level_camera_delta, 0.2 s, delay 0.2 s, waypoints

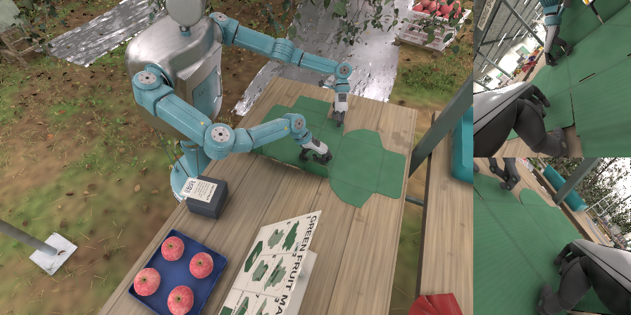R 262 810 616, -1 100 -5, 96 0 -29, 30, tips 15 16 107, 16 77 107, 6 44 74. L 399 807 826, -1 98 -18, 7 18 98, 31, tips 16 -15 107, 16 -78 108, 6 -44 74. Base. Camera 810, -5 78 63, 100 6 0

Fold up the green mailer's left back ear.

R498514499500499501504t504497500i499503502m500500499 L494503486500500500501t500500500i500499501m500500500 B500500500
